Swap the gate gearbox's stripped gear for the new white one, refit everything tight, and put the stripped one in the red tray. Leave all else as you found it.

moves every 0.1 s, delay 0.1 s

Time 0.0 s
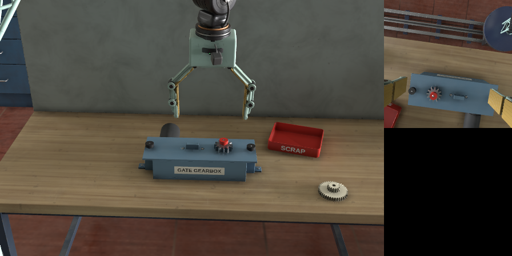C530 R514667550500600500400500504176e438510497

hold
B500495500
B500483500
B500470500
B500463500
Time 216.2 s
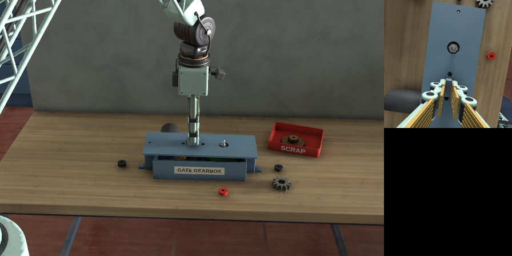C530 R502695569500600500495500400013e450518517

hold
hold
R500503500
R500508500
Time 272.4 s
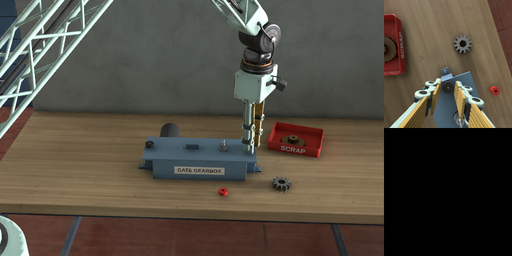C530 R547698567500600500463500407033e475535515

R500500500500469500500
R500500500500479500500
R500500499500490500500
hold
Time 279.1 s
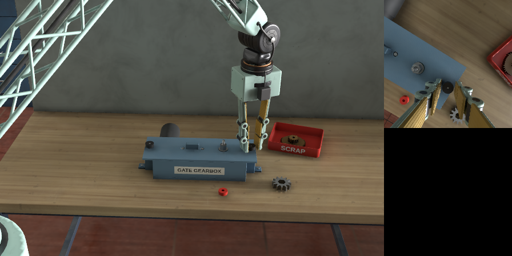C530 R547698567500600500586500550033e475535515

R500500500500458500500
R500500500500458500500
R500500500500458500500
R500500500500458500500
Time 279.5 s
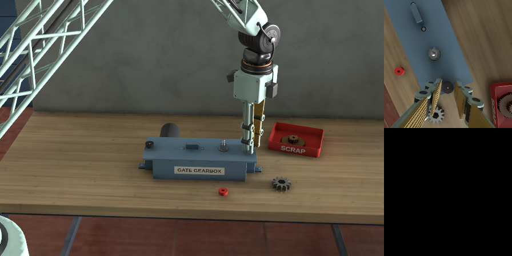C530 R547698567500600500541499591033e475535515

R500500500500458500500
R501500499499458500500
R501500499499458500500
R500501500500458500500
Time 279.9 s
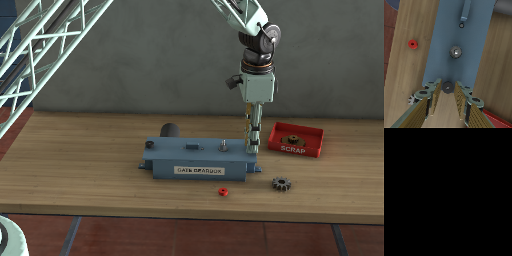C530 R547698567500600500480500598033e475535515

R499500500500458500500
R500500500500458500500
R500500500500458500500
R500500500500458500500
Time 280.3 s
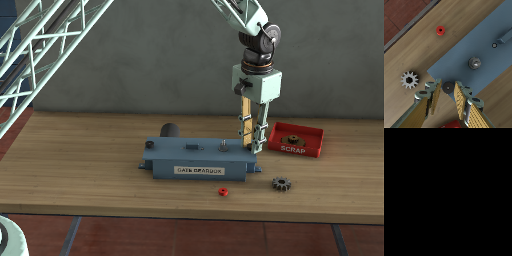C530 R547698567500600500427500568033e475535515

R500500500500458500500
R500500500500458500500
R500500500500458500500
R500500500500458500500
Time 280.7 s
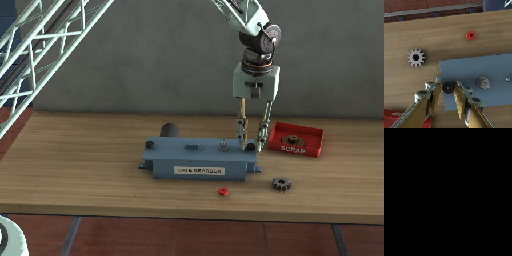C530 R547698567500600500401500513033e476535515

R500500500500458500500
R500500500500458500500
R500500500500458500500
R500500500500458500500
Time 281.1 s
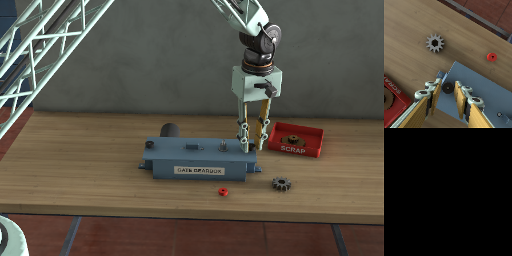C530 R547698567500600500412500453033e476535515

R500500500500458500500
R500500500500458500500
R500500500500462500500
R500500500500469500500
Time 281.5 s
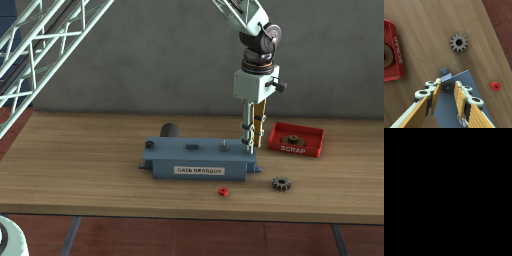C530 R547698567500600500455500411033e476535515

R500500500500479500500
R500500500500490500500
hold
hold
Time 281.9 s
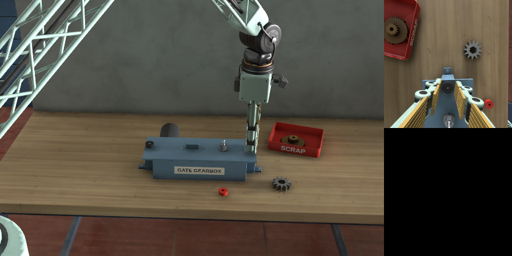C530 R547698567500600500479500402033e476535515

R500500500500501500485
hold
hold
hold
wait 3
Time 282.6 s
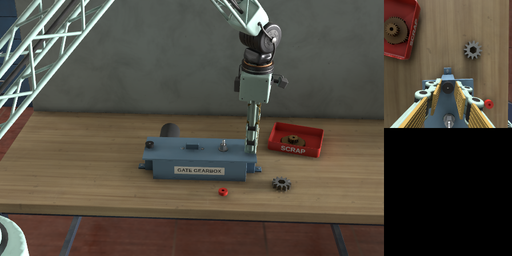C530 R547698567500600500479500402027e476535516

hold
hold
hold
R500500500500505500500
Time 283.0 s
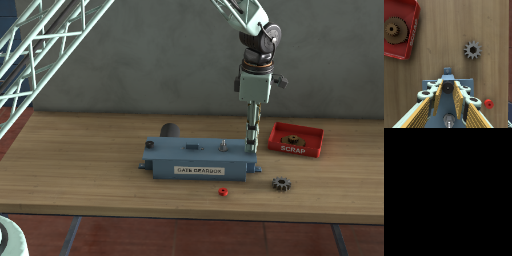C530 R547698567500600500479500402026e476535516

R500500500500515500500
R500500500500526500500
R500500500500535500500
R500500500500540500500
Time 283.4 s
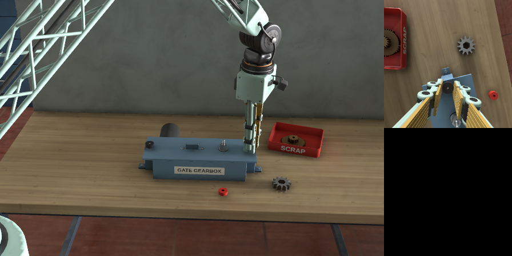C530 R547698567500600500447500415026e476535516

R500500500500542500500
R500500500500542500500
R500500500500542500500
R500500500500542500500
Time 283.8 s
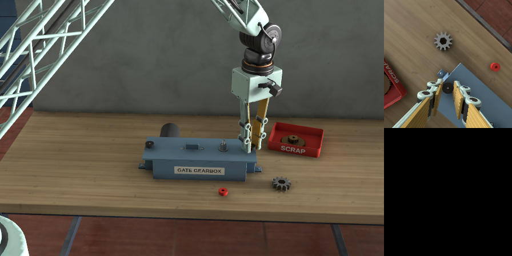C530 R547699567500600500408500462026e476535515

R500500500500542500500
R500500500500542500500
R500500500500542500500
R500500500500542500500
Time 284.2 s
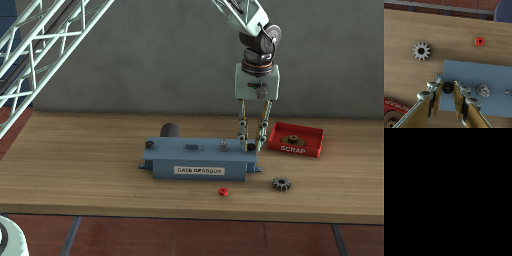C530 R547699567500600500405500530026e476535515

R500500500500543500500
R500500500500542500500
R500500500500542500500
R500500500500542500500
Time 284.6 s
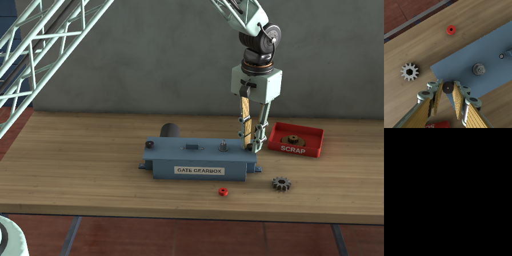C530 R547699567500600500440500580026e476535515

R500500500500542500500
R501500500500542500500
R501500500500543500500
R501500500500543500500
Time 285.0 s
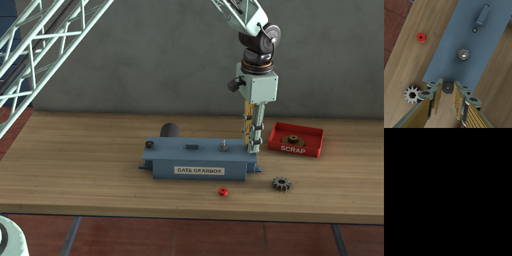C530 R547699567500600500498500600026e475535515

R500500500500542500500
R500500500500542500500
R500500500500542500500
R501500500500542500500
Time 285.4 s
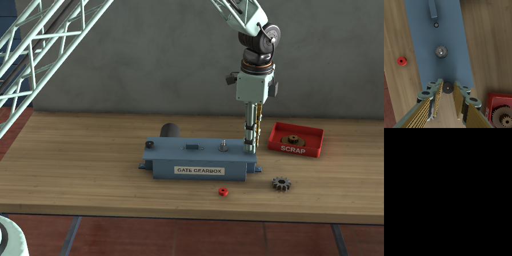C530 R547699567500600500557500582026e475535515

R501500500500542500500
R501500500500542500500
R500500500500542500500
R500500500500542500500
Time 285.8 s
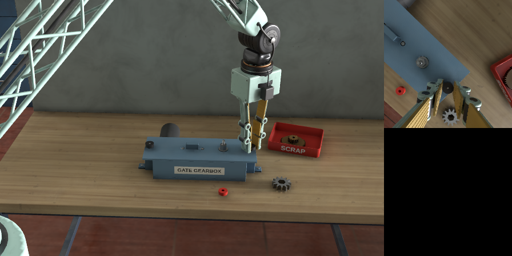C530 R547699567500600500591500541026e475535516

R500500500500542500500
R500500500500542500500
R500500500500542500500
R500500499500542500500
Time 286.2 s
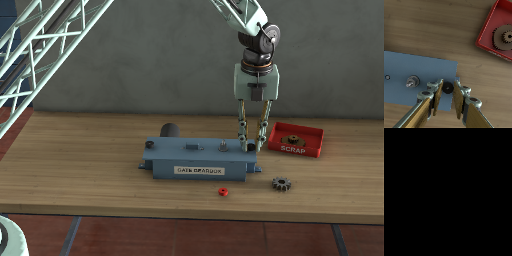C530 R547699567500600500598500481026e475535516

R500500499500541500500
R500500500500535500500
R500500500500527500510
R500500500500515500507
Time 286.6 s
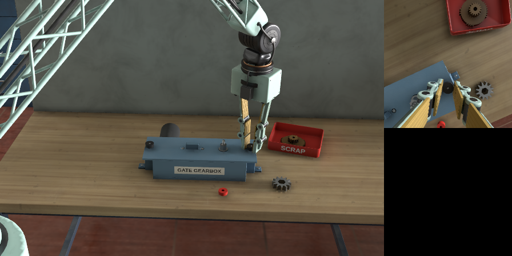C530 R547699567500600500576500435026e475535516

hold
hold
hold
hold
R500500500500490500500
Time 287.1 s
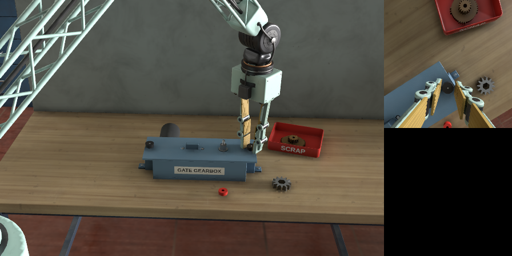C530 R547699567500600500573500432033e475535516

R500500500500479500500
R500500500500468500500
R500500500500462500500
R500500500500459500500
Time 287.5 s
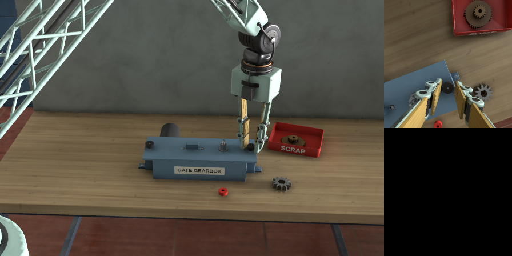C530 R547699567500600500592500461033e475535516

R500500500500458500500
R500500500500457500500
R500500500500458500500
R500500500500458500500
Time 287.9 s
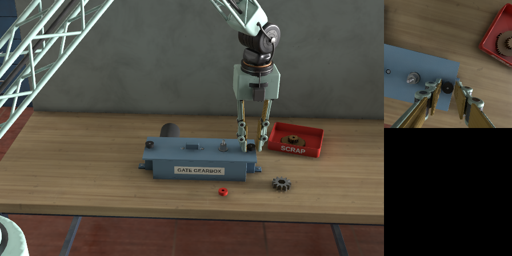C530 R547699567500600500598500522033e475535516

R500500500500458500500
R500500500500458500500
R500500500500458500500
R500500500500458500500
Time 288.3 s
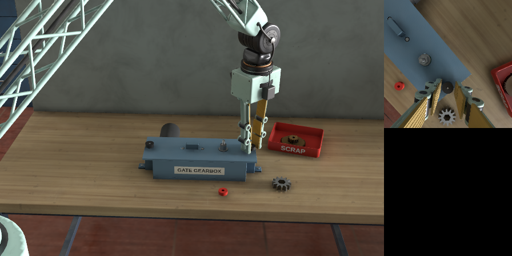C530 R547699567500600500567500574033e475535515

R500500500500458500500
R500500500500458500500
R500500500500458500500
R500500500499458500500
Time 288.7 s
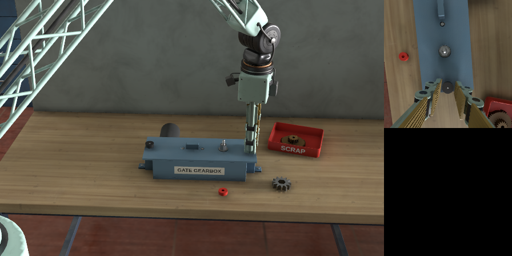C530 R547699567500600501511499599033e475535515

R500500500499458500500
R500500500500458500500
R500500499500458500500
R500500499500458500500
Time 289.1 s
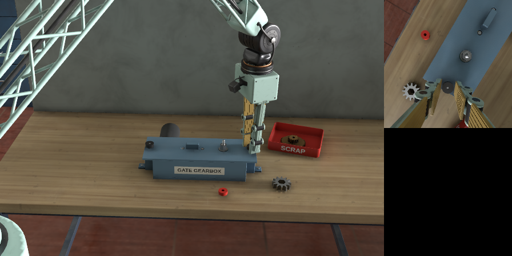C530 R547699567500600500445500583033e475535515

R500500500500458500500
R500500500500458500500
R500500500500458500500
R500500500500458500500
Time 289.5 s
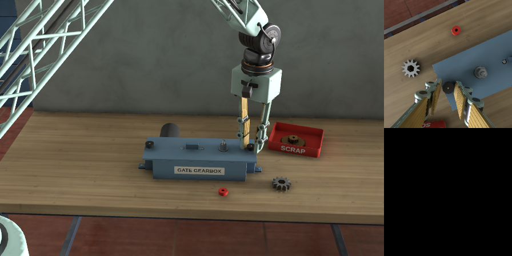C530 R547699567500600500410500543033e475535515

R500500500500458500500
R500500500500458500500
R500500500500458500500
R500500500500458500500
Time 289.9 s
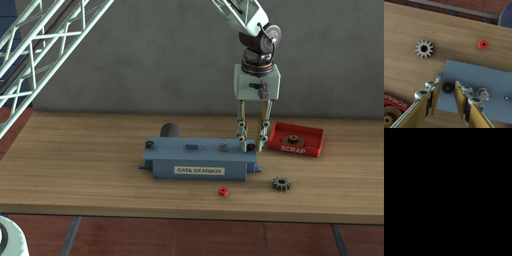C530 R547699567500600500402500482033e476535515

R500500500500458500500
R500500500500458500500
R500500500500458500500
R500500500500458500500
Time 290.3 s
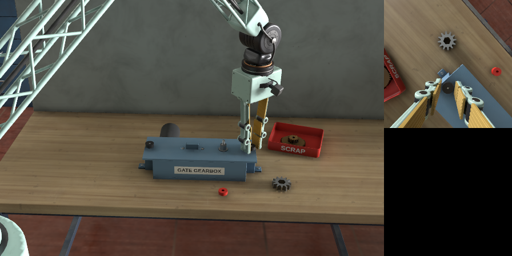C530 R547699567500600500430500428033e476535515

R500500500500458500500
R500500500500458500500
R500500500500458500500
R500500500500458500500
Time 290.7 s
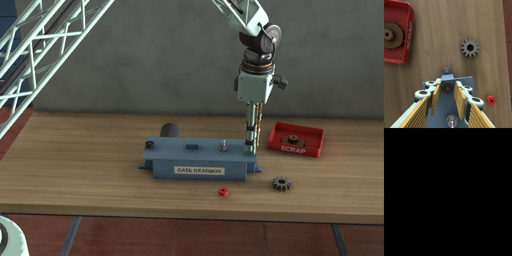C530 R547699567500600500493500400033e476535516

R500500500500461500500
R500500500500467500500
R500500500500477500500
R500500500500489500500
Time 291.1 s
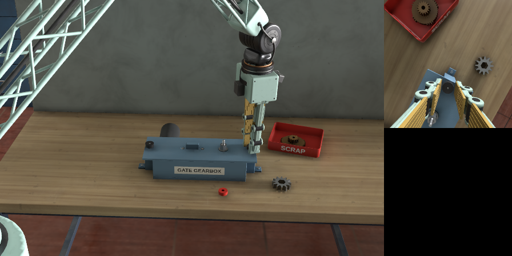C530 R547699567500600500537500407033e476535516

R500500500500497500500
hold
R500500500500500500485
hold
hold
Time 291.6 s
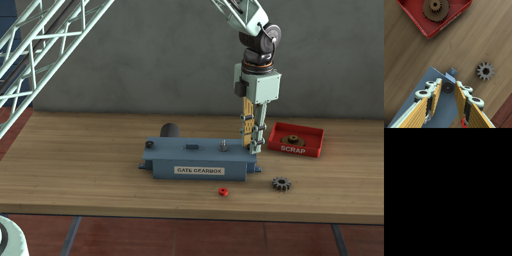C530 R547699567500600500543500409032e476535516

hold
hold
hold
R500500500500504500500
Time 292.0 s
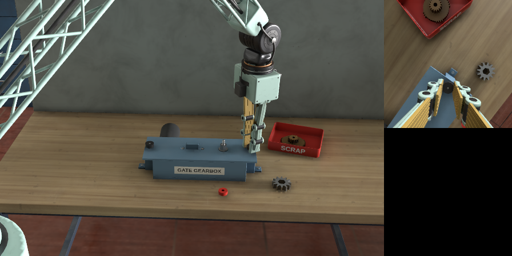C530 R547699567500600500542500409024e476535516

R500500500500512500490
R500500500500522500500
R500500500500531500500
R500500500500537500500
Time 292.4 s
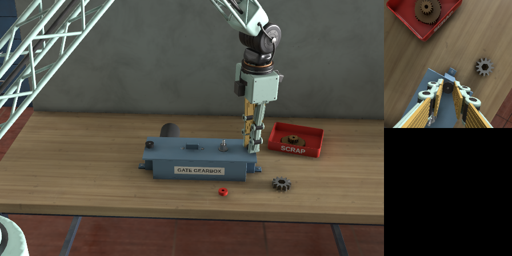C530 R547699567500600500514500401024e476535516

R500500500500540500500
R500500500500540500500
R500500500500540500500
R500500500500540500500
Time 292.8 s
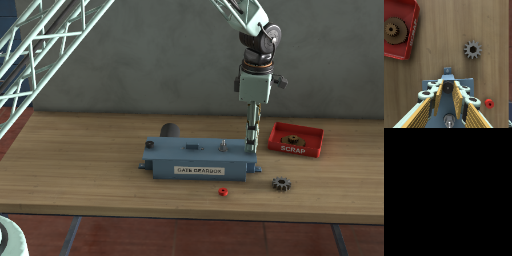C530 R547699567500600500464500407024e476535515

R500500500500540500500
R500500500500541500500
R500500500500541500500
R500500500500540500500
